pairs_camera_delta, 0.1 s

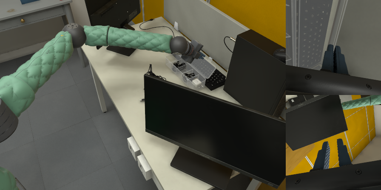R -103 376 627, 40 -69 60, -92 -33 23, 17. L 319 -209 1331, 71 14 69, 51 -78 -36, 3. Camera 951, -5 -69 -72

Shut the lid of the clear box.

R: position x=+0 y=+0 z=+0 | L: position x=-9 y=+1 z=-7 rotation rx=+4.1 ry=+5.1 rz=-4.6 grip=+3
